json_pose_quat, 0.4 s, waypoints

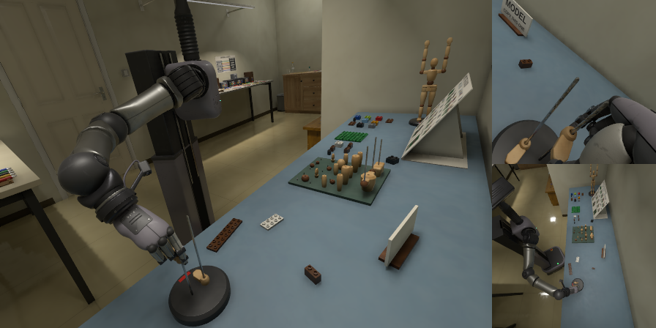R 209 -641 843, 11 22 -97, 88 -47 0, 24, tips 12 15 104, 12 66 105, 6 37 56, -8 35 49. Base. Camera 432 -921 1143, -22 89 -40, 98 19 -12
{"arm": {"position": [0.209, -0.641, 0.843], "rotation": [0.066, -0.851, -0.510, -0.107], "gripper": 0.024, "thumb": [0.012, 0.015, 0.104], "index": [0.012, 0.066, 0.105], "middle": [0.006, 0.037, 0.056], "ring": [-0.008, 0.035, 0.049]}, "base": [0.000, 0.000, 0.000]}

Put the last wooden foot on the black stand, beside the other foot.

{"arm": {"position": [0.209, -0.639, 0.770], "rotation": [0.068, -0.848, -0.514, -0.109], "gripper": 0.009, "thumb": [0.013, 0.023, 0.103], "index": [0.014, 0.057, 0.104], "middle": [0.006, 0.037, 0.054], "ring": [-0.008, 0.036, 0.048]}}
